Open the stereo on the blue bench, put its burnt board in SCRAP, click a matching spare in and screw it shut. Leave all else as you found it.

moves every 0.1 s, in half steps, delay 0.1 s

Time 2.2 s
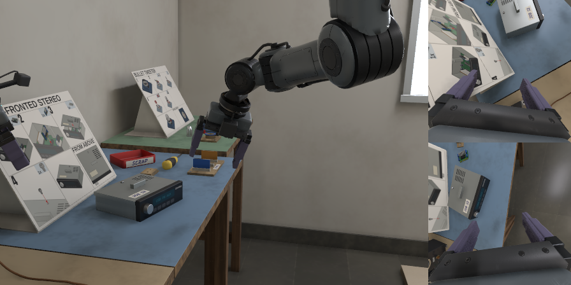C513 R499566510471592528596528508094e549499418 L392559491519587546557529423094e407493388

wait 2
R499502502503498500500
R499504504506492499500
R502506504510488500500e528492506
R502508504514484501500e542488507
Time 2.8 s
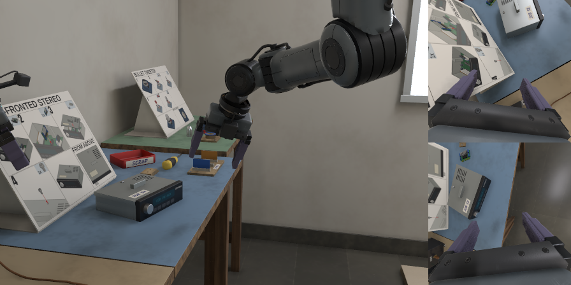C513 R498567511470591529595528513094e550499418 L392559491519587546557529423094e408493388

R506512499516480499500e550484507
R510518497518476499500e555480506
R517522490520472500500e562474504
R527526480520468500500e568470503
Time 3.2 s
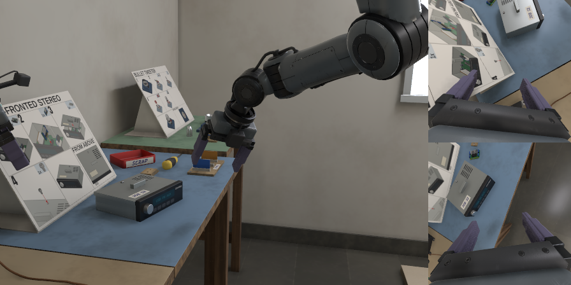C513 R500570510465587536592524532094e561495420 L392559491519587546557529423094e407493388

R540530470523466500500e574464501
R553534460523466500500e577458498
R565534446520466500500e575452494
R578530436519464502500e574448491
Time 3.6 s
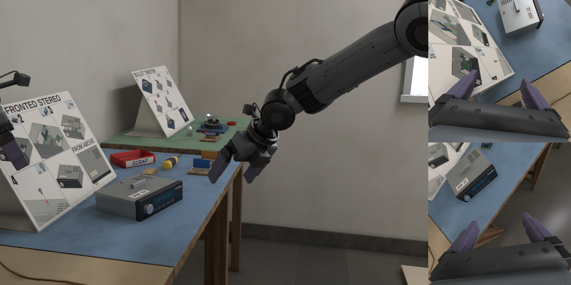C513 R510577503456581539580516558094e577487420 L392559491519587546557529423094e407493388

R589524424519464502500e574444485
R596518415516468502500e567442480
R600510407515470504500e560440477
R601502406512472504500e554442475
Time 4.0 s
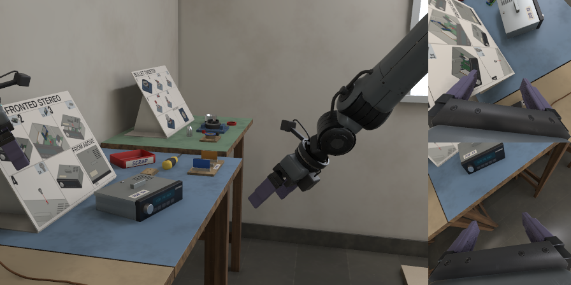C513 R531582486445575536562508578094e593475417 L392559491519587546557529423094e407493388

R596494405512476504500e548444476
R588488409511478506500e539448474
R576482415508482506500e532456474
R564482425506486505500e526462475
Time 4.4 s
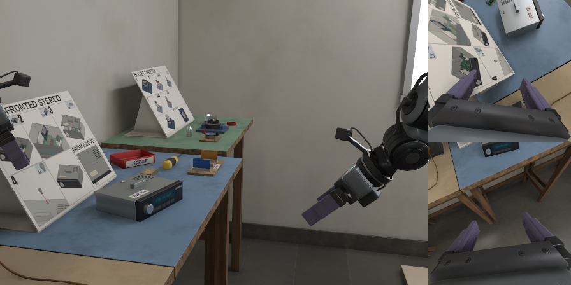C513 R552580465436570532546502589094e604462412 L392559491519587546557529423094e407493388

R551482436505488504500e520468480
R538484453503492502500e514476485
R524490471502496501500
R511496486500498503500
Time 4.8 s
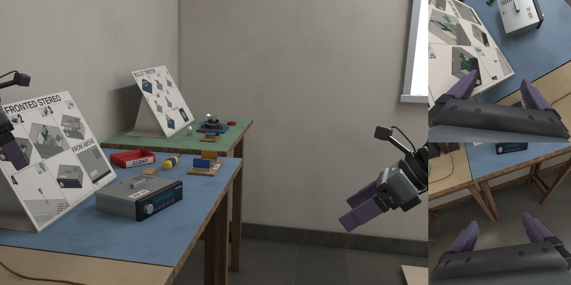C513 R562576452432567529539500592094e609454407 L392559491519587546557529423094e407493388

hold
hold
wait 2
B500499501
B502497506
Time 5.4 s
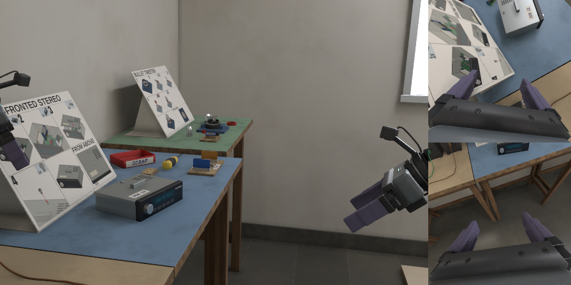C513 R563576451431567529539500592094e609454406 L392559491519587546557529423094e407493388

B504493512
B506489518
B508486523
B511483529
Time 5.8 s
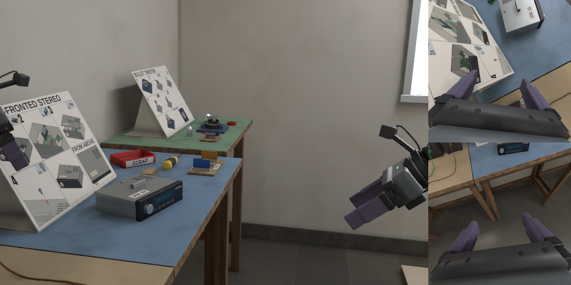C513 R564576455430567527536500593094e612454412 L392559489517587547559529425094e411493387

B513480535
B515477541
B516473546
B518470551
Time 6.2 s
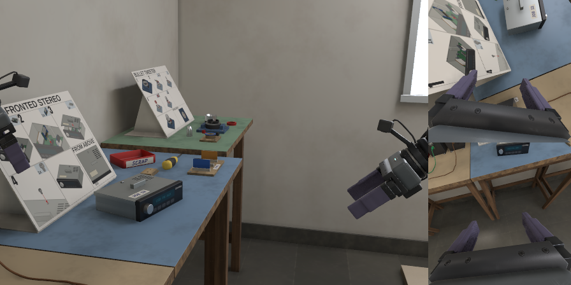C513 R568576469428567519526500597094e620454430 L393559484512587549567529432094e423493384

B520468556
B522466560
B524464564
B525462568
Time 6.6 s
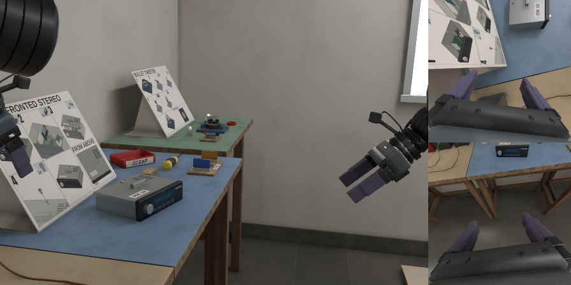C513 R571576490426567506509500600094e629454462 L396559476504587550578529444094e443493383

B526460571
B527458574
B529457576
B530456578
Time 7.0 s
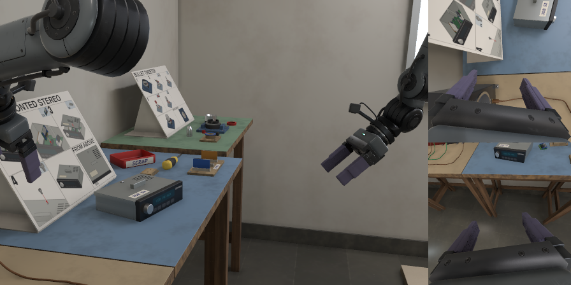C513 R569576519426567490487500599094e632454503 L402559466493587550588529462094e468493385

B530455580
B530454582
B531453583
B532453583
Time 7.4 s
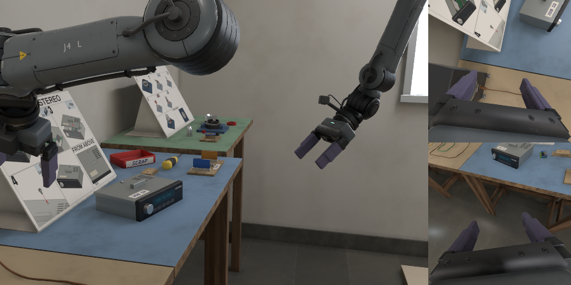C513 R560576549431567472462500593094e624454550 L411559457481587546595529485094e494493395

B532454583
B531454582
B530454581
B530455580
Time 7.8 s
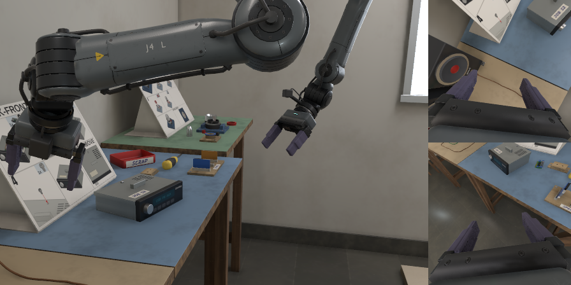C513 R542576578440567455440500580094e604454595 L422559450469587540595529510094e519493412

B529456578
B528458576
B527459573
B526460570
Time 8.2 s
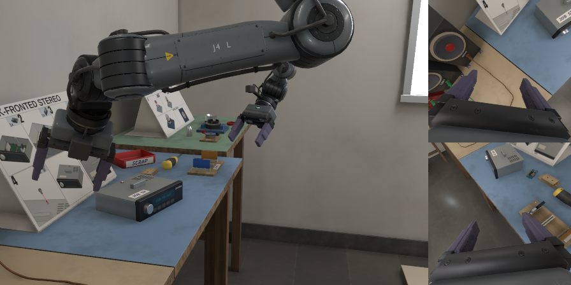C513 R520576600453567442422500563094e576454631 L434559447461586531590529533094e537493433

B525462566
B523465562
B521467558
B519469554
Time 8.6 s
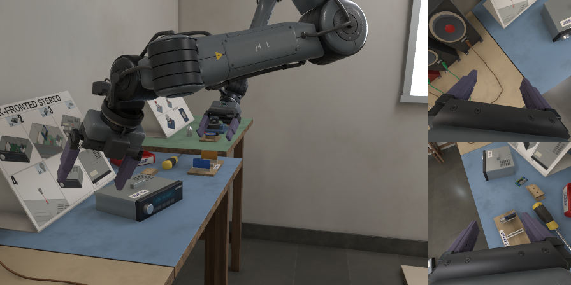C513 R496576614466567433411500545094e544454656 L445559446455586522581529551094e548493454

B517472549
B516475544
B514478539
B512481533
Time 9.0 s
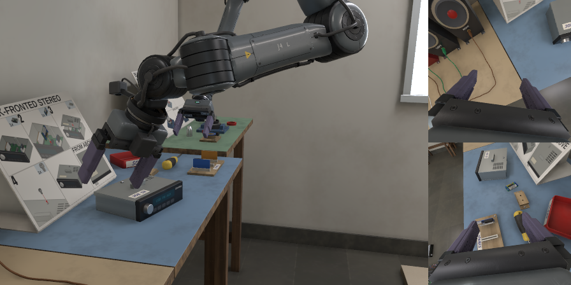C513 R477576621477567429405500531094e518454670 L453559447452587515572529563094e554493471

B509484527
B507487522
B505491516
B503495509
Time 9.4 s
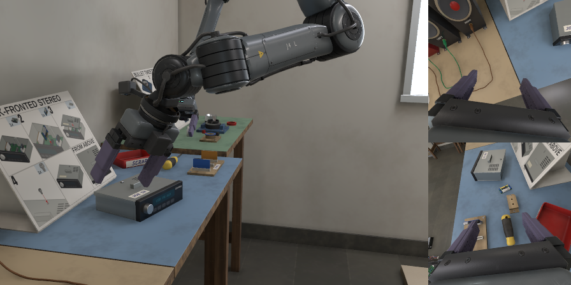C513 R466576623484567427403500522094e503454676 L457559448451587510566529569094e555493481

B501498504
hold
hold
hold
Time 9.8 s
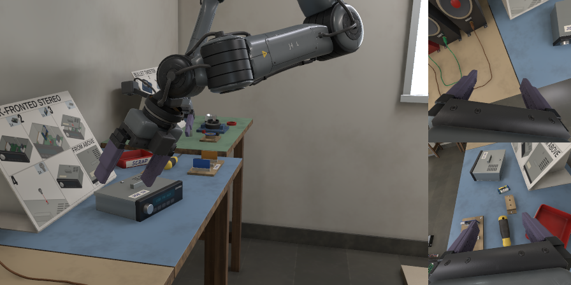C513 R464576623485567427402500521094e500454677 L458559448451587510565529570094e556493483

hold
L498500503500502500500
L494500508499506502500
L485502516498510503500
L478502526496514502500
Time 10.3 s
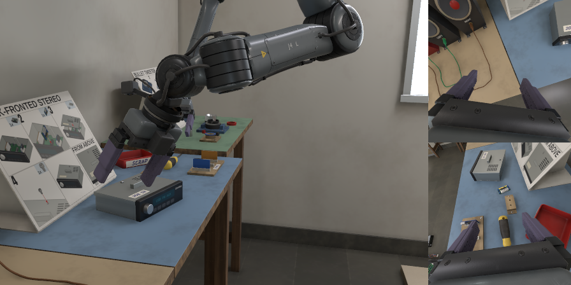C513 R464576623485567427402500521094e500454677 L457559449451586510566530569094e556493483

L472502534495520504500
L466500542494528505500
L462500551492532507500
L456500559491538508500
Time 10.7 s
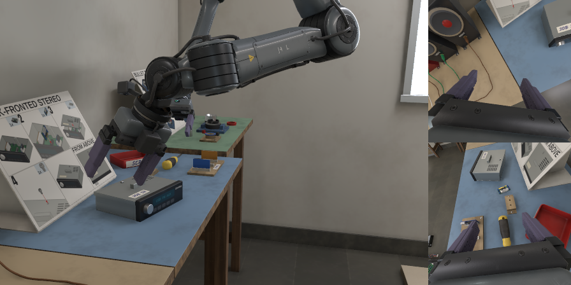C513 R464576623485567427402500521094e500454677 L451560456450585515575534556094e553494482

L453500570491542508500
L452498577487546510500
L452498587486552512500e469512494
L456498595485558514500e465512494
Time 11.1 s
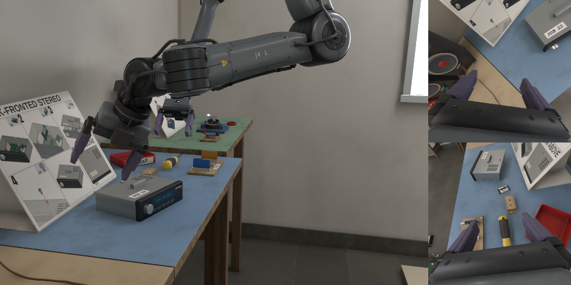C513 R464576623485567427402500521094e500454677 L440560471450584524586543527094e548497479

L457494600482562517500e466512489
L462492604481564518500e464512485
L468492609479568522500e462510484
L472488611478572526500e459508484
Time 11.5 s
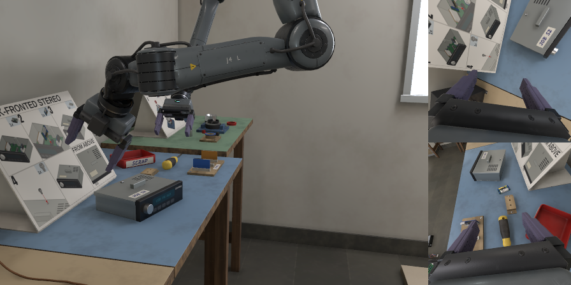C513 R464576623485567427402500521094e500454677 L431559494455582535581554479094e540499477

L475484614476576529500e453508482
L478478613475578534500e448508479
L479470612476580542500e445506474
L480462610477582548500
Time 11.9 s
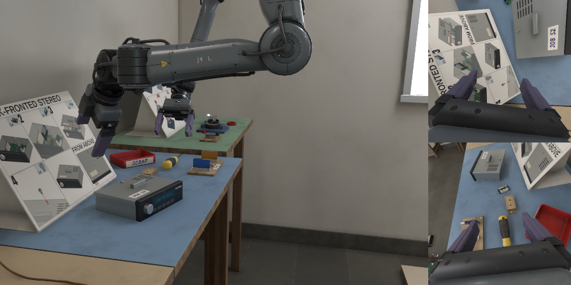C513 R464576623485567427402500521094e500454677 L425555519460580544541559430094e529501472

L483456610476584555500
L486450609477584560500e428496463
L495446606480580563500e424490461
L506444602485578564500e425486464
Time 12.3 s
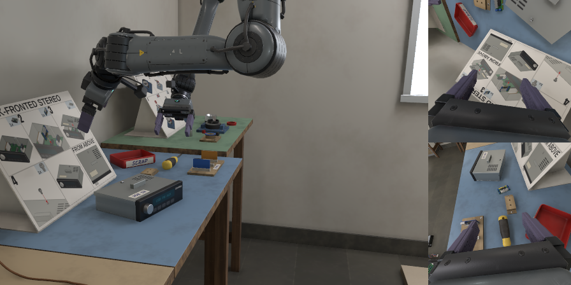C513 R464576623485567427402500521094e500454677 L421546544460573555466545417094e515501465

L517448598488574563500e425482466
L526452592490570563500e426478469
L538456583494566561500e429474472
L549464572496564559500e432472471
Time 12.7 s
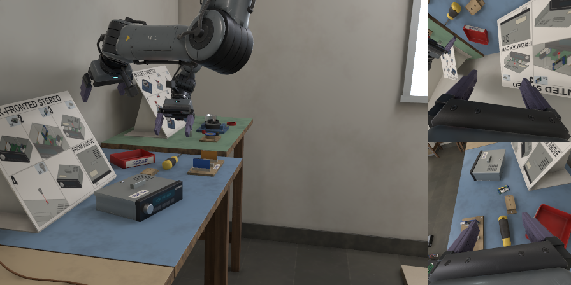C513 R464576623485567427402500521094e500454677 L424535566464562570413505450094e498497458

L555476556495560556500e435468474
L560486540495558556500e438464473
L561496526496556555500e442462471
L560506510497552550500e445460474
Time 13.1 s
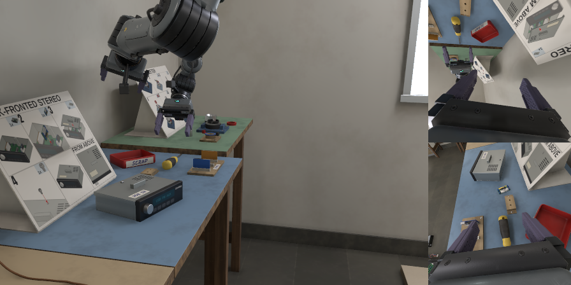C513 R464576623485567427402500521094e500454677 L435529579474551582408462495094e483490452

L558514496497550548500e450460473
L556518485496546545500e455458476
L554522478497542540500e460458477
L552522471498540539500e463460480
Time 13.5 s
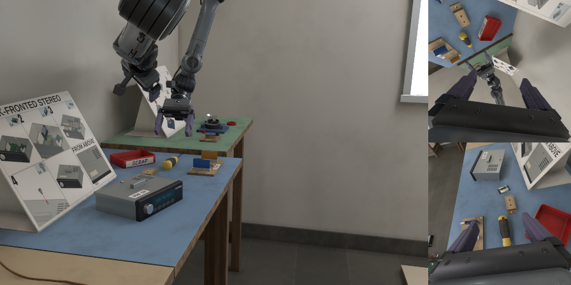C513 R464576623485567427402500521094e500454677 L449532579489547587433431529094e472481446

L548522469499538534500e466462482
L545522464500536530500e469462484
L540522463501532528500e472464487
L539520462501528526500e476468489
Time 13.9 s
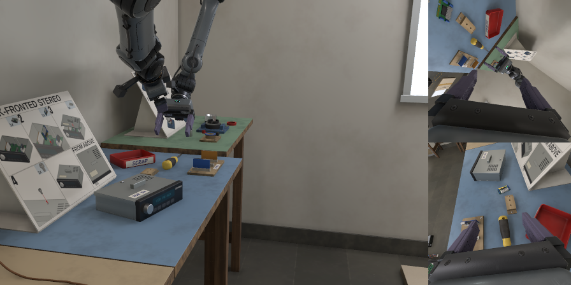C513 R464576623485567427402500521094e500454677 L460537572502547588466417545094e465473441

L536518462500526520500e480470490
L532516461501524518500e482472491
L526514462502522517500e483474492
L522514464501518516500e486476492
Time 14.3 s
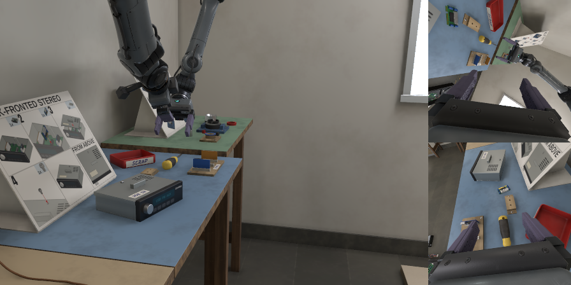C513 R464576623485567427402500521094e500454677 L468541563511548587490413549094e460466439

L518512469500516513500e488478493
L516508472500514510500e491482496
L512506477500510507500e491484496
L510506480501508506500e492488497
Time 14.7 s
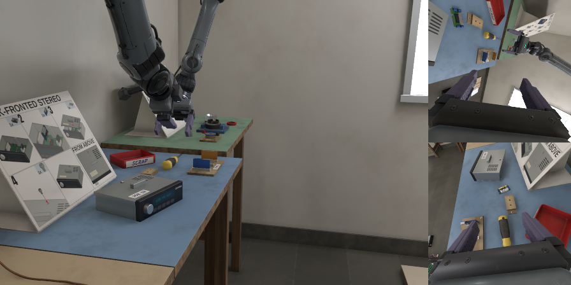C513 R464576623485567427402500521094e500454677 L472544556517549586506413548094e457461437

L505504486502506504500e497492498
L503502492
hold
hold
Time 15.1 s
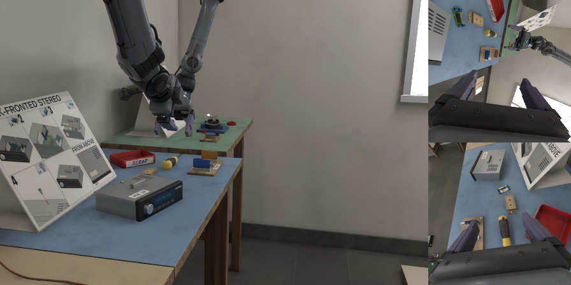C513 R464576623485567427402500521094e500454677 L473544552519548585511413547094e457459437

L500500500499500502500
hold
R500502500500500500460
R499520494
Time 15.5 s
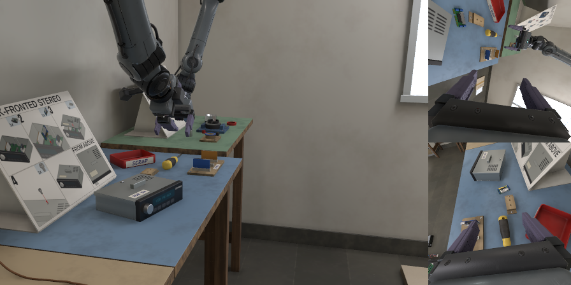C513 R464576623485567427402500521094e500454677 L474545552519549585511413548094e457459437

R497546488
R493568482
R493578482502498501500
R495570486
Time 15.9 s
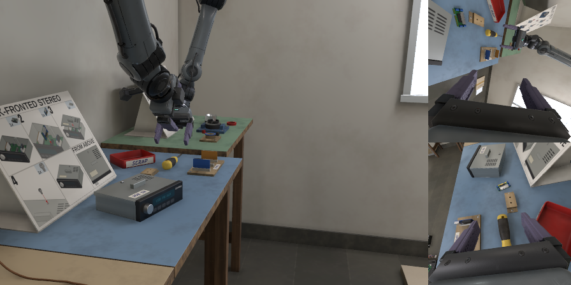C513 R463585621485566427402501520083e497462671 L474545552519549585511413548094e457459437

R498556493
R498546499
R498540499
R500526500
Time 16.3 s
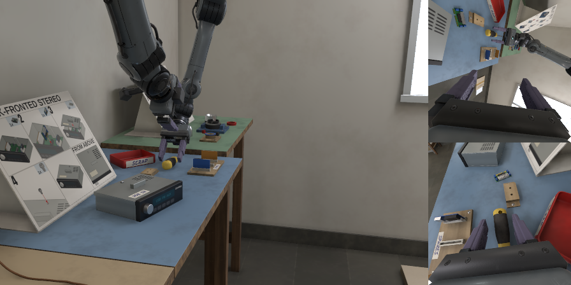C513 R463599619485567427402500519054e496475661 L474545552519549585511413548094e457459437

hold
hold
R500500500500500500460
R501500498500500500460
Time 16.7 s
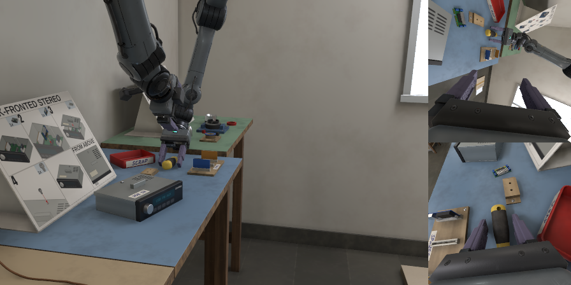C513 R463602619485567427402500520054e496478657 L474545552519549585511413548094e457459437

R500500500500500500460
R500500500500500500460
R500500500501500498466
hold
